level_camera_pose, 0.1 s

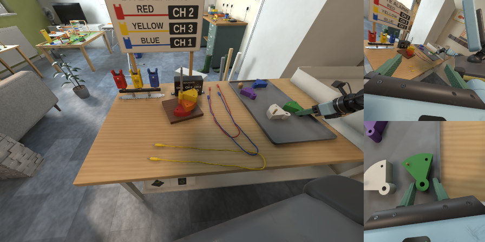R 590 397 441, -19 80 57, 95 0 31, 43. L -358 91 5, 73 7 68, 67 -23 -70, 110. Base. Head -15 46. Camera 420, 0 72 69, 100 0 0
R647599360481580557595500531043 L410523251573507568567477430110 B500500500 E500500

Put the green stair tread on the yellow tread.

R647599360481580557595500531003 E499500
